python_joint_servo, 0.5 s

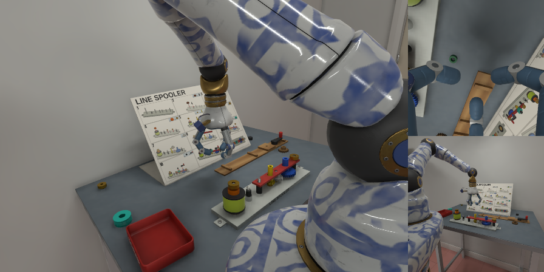R joints -9 47 -66 114 53 57 -48, 378 -273 899, 0 0 -100, 81 -58 0, 40, tips 0 -29 133, 24 14 133, -24 14 132. Torso joints 530. Base. Camera 131 288 1185, 43 -83 -35, -90 -43 -8
arm.servo_j([-0.155, 0.825, -1.157, 1.982, 0.928, 0.997, -0.846])
arm.gripper.move(0.040)
arm.move_thumb(0.000, -0.029, 0.133)
arm.move_index(0.024, 0.014, 0.133)
arm.move_middle(-0.024, 0.014, 0.132)
torso.move(0.530)
base.move(0.000, 0.000, 0.000)

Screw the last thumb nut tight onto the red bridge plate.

arm.servo_j([-0.311, 0.882, -1.091, 1.779, 0.905, 1.072, -0.712])
arm.move_thumb(0.000, -0.028, 0.133)
